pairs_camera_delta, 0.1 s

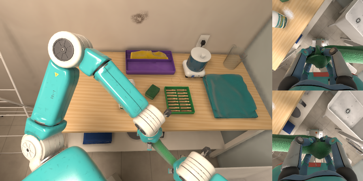R 161 288 611, 8 43 90, -6 90 -43, 18, tips 0 -16 121, 15 0 122, 0 15 122, -15 0 121. L 54 178 678, 8 44 89, 99 2 -10, 14, tips 0 13 123, 11 0 124, 0 -15 123, -26 0 121. Base. Camera 992, 7 -56 -83

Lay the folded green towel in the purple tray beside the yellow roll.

R: position x=+0 y=+1 z=+2 rotation rx=+0.0 ry=+0.3 rz=+0.4 grip=-15 thumb thumb_x=+0 thumb_y=+16 thumb_z=-10 index index_x=-29 index_y=+0 index_z=-21 middle middle_x=+0 middle_y=-30 middle_z=-20 ring ring_x=+26 ring_y=+0 ring_z=-17 | L: position x=-1 y=-1 z=+1 rotation rx=+0.1 ry=+0.1 rz=+0.5 grip=-14 thumb thumb_x=+0 thumb_y=-23 thumb_z=-14 index index_x=-34 index_y=+0 index_z=-26 middle middle_x=+0 middle_y=+31 middle_z=-21 ring ring_x=+19 ring_y=+0 ring_z=-9 | base forward=+6 left=+2 turn_left=-1.9
